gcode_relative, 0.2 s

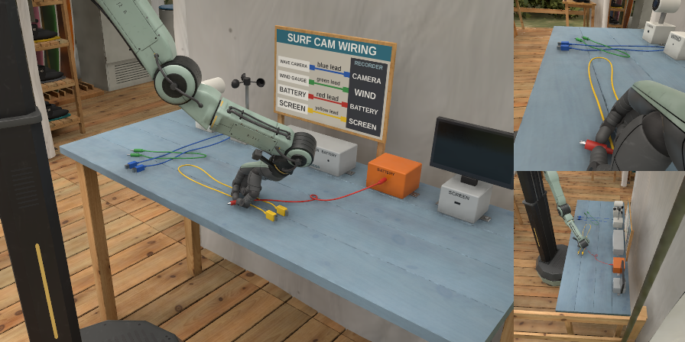R 395 -117 801, -49 8 -87, 16 99 0, 0, tips 22 42 129, 24 67 131, 8 52 83, -14 49 75. Base. Camera -165 -1259 1491, 43 80 -42, 88 -48 0

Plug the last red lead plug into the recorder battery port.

G91 G1 X0.0 Y0.0 Z3.0
M100 (middle) 0.0 0.1 -2.5
M100 (ring) 0.0 0.5 -1.8
